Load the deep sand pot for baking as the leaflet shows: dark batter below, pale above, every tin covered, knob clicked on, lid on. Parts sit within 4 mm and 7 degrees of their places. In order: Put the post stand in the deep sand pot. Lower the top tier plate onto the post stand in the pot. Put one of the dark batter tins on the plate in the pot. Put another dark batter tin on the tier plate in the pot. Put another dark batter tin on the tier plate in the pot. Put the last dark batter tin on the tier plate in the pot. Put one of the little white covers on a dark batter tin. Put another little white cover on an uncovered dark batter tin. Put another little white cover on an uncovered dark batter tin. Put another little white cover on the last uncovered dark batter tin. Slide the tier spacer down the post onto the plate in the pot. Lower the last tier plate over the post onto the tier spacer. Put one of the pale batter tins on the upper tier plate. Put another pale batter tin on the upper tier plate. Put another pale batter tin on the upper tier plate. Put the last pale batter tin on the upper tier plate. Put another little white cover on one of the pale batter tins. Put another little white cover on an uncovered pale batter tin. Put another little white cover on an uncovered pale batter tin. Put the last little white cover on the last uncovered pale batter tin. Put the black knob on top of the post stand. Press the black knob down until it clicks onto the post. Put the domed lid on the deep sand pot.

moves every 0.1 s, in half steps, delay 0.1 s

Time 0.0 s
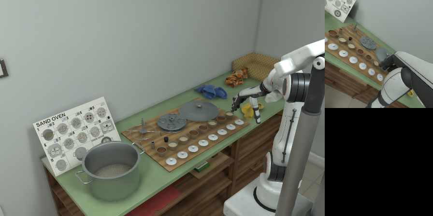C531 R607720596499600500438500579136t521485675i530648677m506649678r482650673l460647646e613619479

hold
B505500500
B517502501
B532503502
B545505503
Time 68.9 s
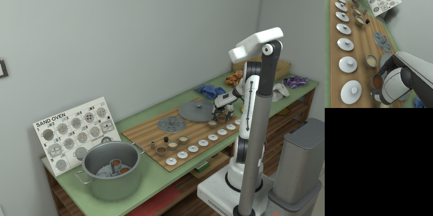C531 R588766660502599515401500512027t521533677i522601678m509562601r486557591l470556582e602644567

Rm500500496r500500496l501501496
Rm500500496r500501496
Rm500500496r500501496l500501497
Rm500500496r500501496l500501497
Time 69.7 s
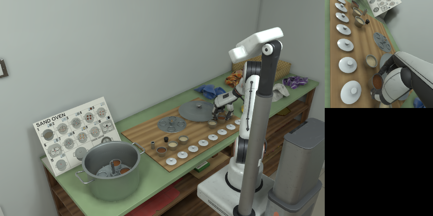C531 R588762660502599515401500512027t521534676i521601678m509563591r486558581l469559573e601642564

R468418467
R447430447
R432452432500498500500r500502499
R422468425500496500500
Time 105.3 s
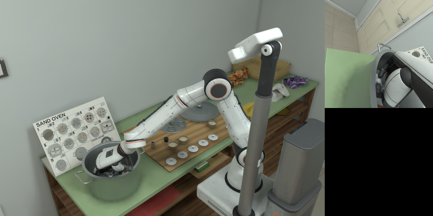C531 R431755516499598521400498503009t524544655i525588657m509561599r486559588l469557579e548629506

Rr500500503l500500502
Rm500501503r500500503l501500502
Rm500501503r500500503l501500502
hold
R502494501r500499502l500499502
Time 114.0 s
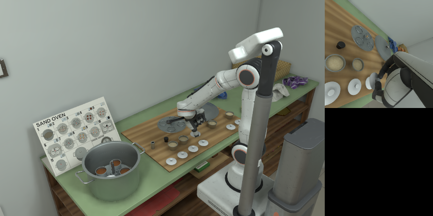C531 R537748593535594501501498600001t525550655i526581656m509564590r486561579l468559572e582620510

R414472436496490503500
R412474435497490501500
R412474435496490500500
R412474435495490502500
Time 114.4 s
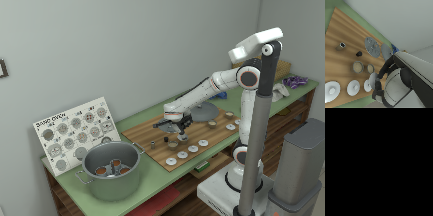C531 R518742579535594504494498600001t525550655i526581656m509564590r486561579l468559572e580620510

R414474436495488502500
R412472435497488501500
R414472436497490501500
R412474435496490503500
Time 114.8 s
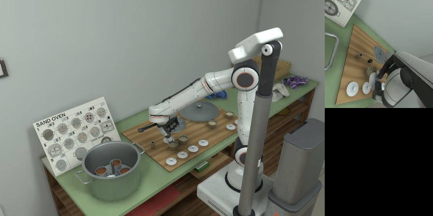C531 R499736565534594507485498599001t525550655i526581656m509564590r486561579l468559572e573621510

R414476436495490502500
R412476435496490500500
R410478434497490501500
R410482434497490501500
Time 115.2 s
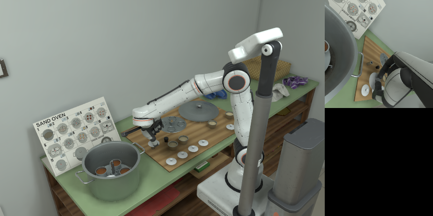C531 R480731552534594508478500598001t525550655i526581656m509564590r486561579l468559572e563623508

R412486435497490501500
R412490435499490502500
R412498435499492502500
R416512437497492501500
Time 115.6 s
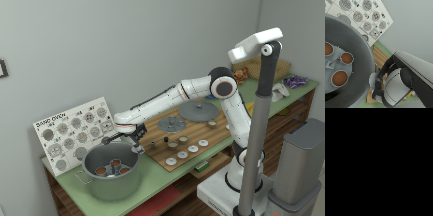C531 R460730538534594511471499596001t525550655i526581656m509564590r486561579l468559572e549628505

R425528445
R453540464498498504500
R479544484498498504500
R497528496
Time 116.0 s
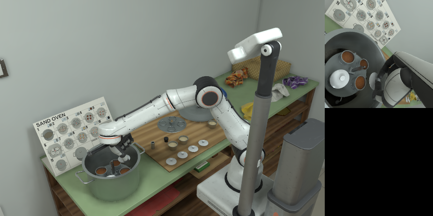C531 R449738529534593511469500595001t525550655i526581656m509564590r486561579l468559572e538635502

hold
hold
Rt500503499i500497499r500500501l501500501
Rt500502499i500498499m500499503r500499503l501499502
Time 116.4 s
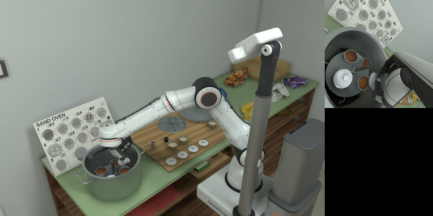C531 R449739529533594510468500595001t525550655i526581656m509564590r486561580l469559572e538635502

Rm500499505r500499504l501498504
Rr500499504
Rm500500503l501499503
hold
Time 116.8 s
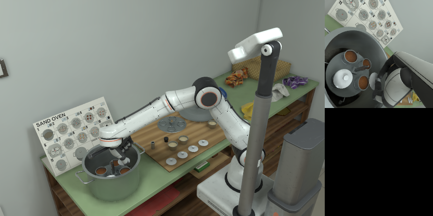C531 R449739529533594510469501595001t525550655i526582656m509562595r486559585l469557577e538635502

hold
R504518500501500503500
R504542500503500504500
R504558500m500500502r500499501
R502558501
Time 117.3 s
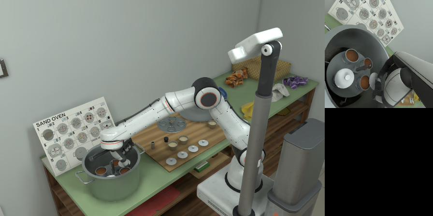C531 R449745529532594511469499595001t525550655i526582656m509562595r486559585l469557577e536636501

R502544501
R504530500
R503512499t500501500i500499500m500500499
Rt500499500i500501500
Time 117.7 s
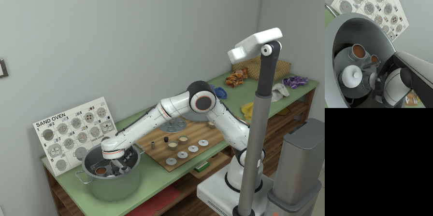C531 R449754529532594512469499595001t525550655i526582657m510562597r486558586l469557577e533638501

Rt500498500
Rt500498500i500502500
Rt500497500i499503500
Rt500497500i499505500m500500502r500500501l500500501
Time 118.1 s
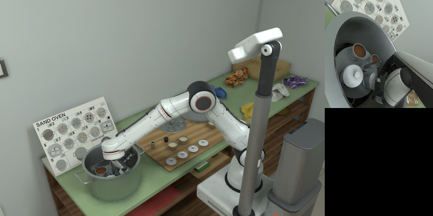C531 R449754529531594512469499595005t524547655i525584657m510562596r486558586l469557577e533638501

Rm500500503r500500503l500500502
Rt500499500m499501505
Rm499500503r500500503l500500502
Rm500500503r500500503l500500502
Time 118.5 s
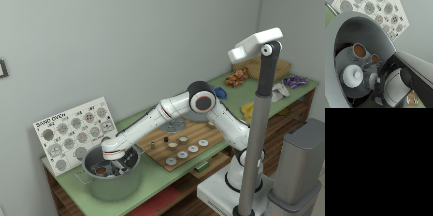C531 R449754529531594511469499595009t524545655i525589657m509562601r486558589l469557580e533638501

Rm500500503l500500502
Rm500500503r500500503l501500502
Rm500500503l501500502
Rr500499502
R502494501m500500502l500499501
R502472501l500499501
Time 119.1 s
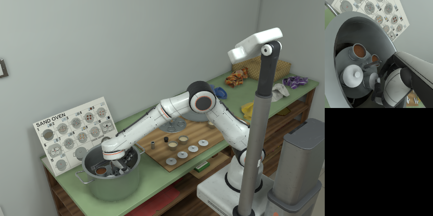C531 R449753529532594512469499595009t524545655i525589657m509562605r486557593l469556583e533638501

R504444502
R507418504l501499501
R516406508
R543422525500504500500
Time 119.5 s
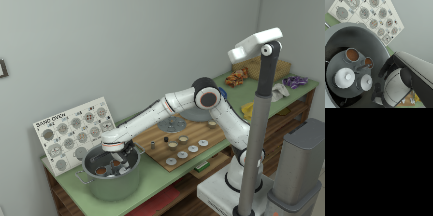C531 R451736531531595511469499595009t524545655i525589657m509562605r486557594l470555585e540633502

R573452546499508502500t500497500i500502500
R592482558498510504500i500503500
R595502560498512504500
R595522560500514504500
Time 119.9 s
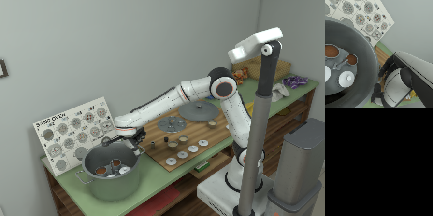C531 R470733542528596507476499597013t524542655i525591657m509562605r486557594l470555585e556625506

R592536558500514504500
R586548555500516504500
R581554552500516504500
R580562549500516504500
